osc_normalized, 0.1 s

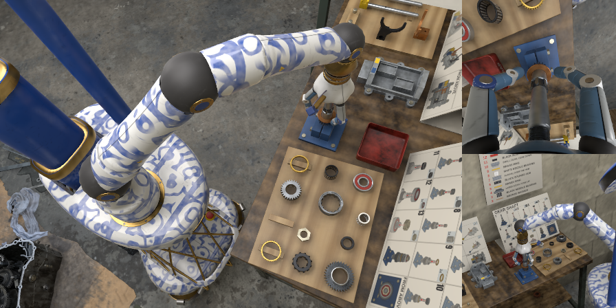R 378 455 115, 0 -1 -100, -80 60 -1, 56, tips 0 -36 147, 31 18 147, -31 18 147. Base. Camera 511 -13 919, -32 27 -91, 83 55 -13

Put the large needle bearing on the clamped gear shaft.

[0.002, -0.002, 0.030, 0.000, 0.000, 0.000, 0.20, 0.000, 0.000, 0.000, 0.000, 0.000, 0.000, 0.000, 0.000, 0.000, 0.000, 0.000, 0.000]
